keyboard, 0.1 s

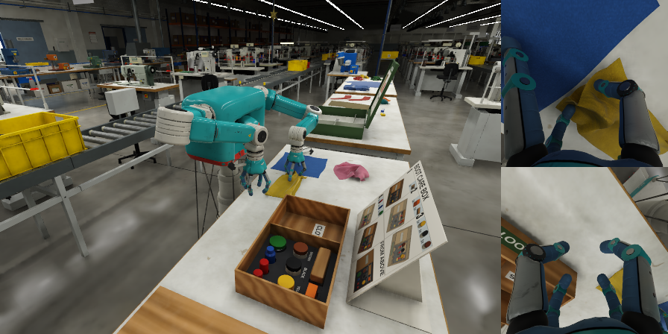R 14 495 845, 1 100 0, 44 0 90, 58, tips 0 -35 123, 36 0 123, 0 36 123, -36 0 123. L 222 602 1174, 1 100 0, 91 -1 -41, 40, tips 0 26 123, 92 0 112, 0 -28 123, -96 0 108. Base. Camera 616, 0 43 90, 100 1 0

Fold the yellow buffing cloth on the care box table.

L> x8 thumb 0 -1 0 middle 0 2 0
